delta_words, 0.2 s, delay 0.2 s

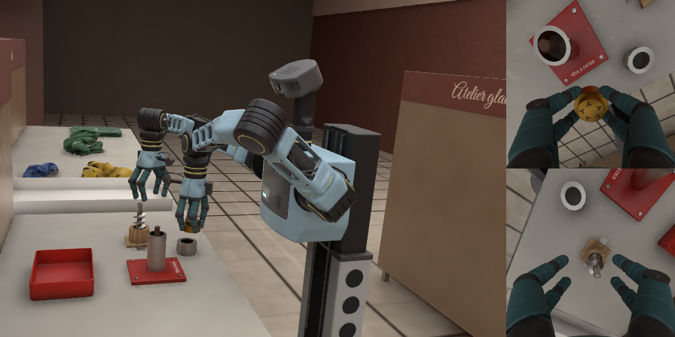R -274 419 1438, 1 100 -1, -60 0 -80, 60, tips 18 -38 131, 19 38 131, -19 38 131, -19 -38 131. L -129 449 1275, -1 100 -1, 26 1 97, 22, tips 20 19 129, 19 -19 130, -19 -20 130, -19 21 130. Base. Camera 580, 2 22 98, 100 -8 0

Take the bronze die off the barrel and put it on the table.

R left 48 down 1 away 17 tipaway 0 open 1t500500500i500500500m500500500r500500500 L right 30 down 92 away 10 tipright 1 close 15t499477490i500535479m500537478r500462478
